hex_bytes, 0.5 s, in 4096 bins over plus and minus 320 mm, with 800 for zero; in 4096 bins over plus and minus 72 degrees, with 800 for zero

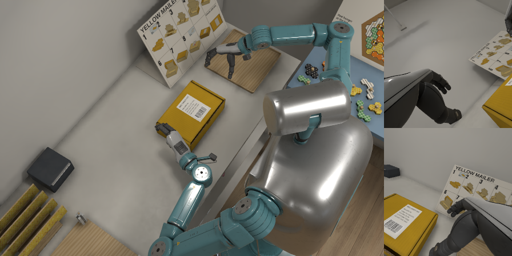R 122 1401 1001, -24 91 -35, -82 0 57, 89, tips 15 -5 124, 21 99 125, 4 99 125. L -78 1395 712, -50 64 58, 42 77 -49, 52, tips 15 -13 124, 21 -80 125, 4 -80 125. Base. Camera 2365, 1 88 47, 100 -1 0

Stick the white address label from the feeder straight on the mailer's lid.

8767F486F7F57A77FA3B98008338008007C68028007CE800800800800800800800750800800800800800800800800800800800800
